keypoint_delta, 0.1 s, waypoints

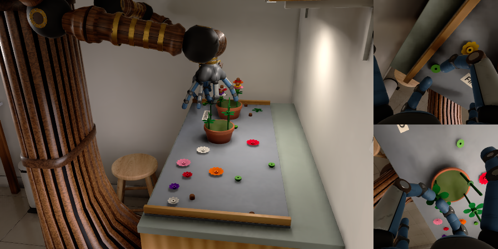R 91 507 1361, 0 100 0, 30 0 -96, 8, tips 0 -14 162, 122 0 174, 0 13 162, -122 0 175. L 81 635 1743, 0 100 0, 96 0 -26, 31, tips 0 26 163, 146 0 157, 0 -25 163, -146 0 157. Base. Camera 1511, -1 41 91, 100 3 0

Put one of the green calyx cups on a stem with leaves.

R500500501501500492496500507t500502499i500500500m500497498r500500499 L499503499505499500496499503t500500500i499500501m500500500r501500501 B500500500
